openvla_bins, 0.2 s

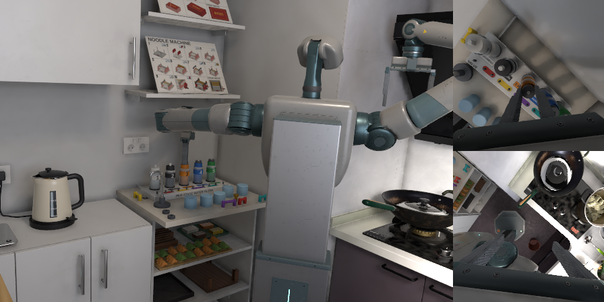R 642 -166 1471, -6 98 19, 93 13 -33, 128. L -220 56 2176, -7 98 20, 2 -20 98, 33. Base. Camera 651, 6 -98 -19

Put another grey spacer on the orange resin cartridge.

128 128 128 128 128 128 255 128 123 125 127 128 128 86 128 128 128
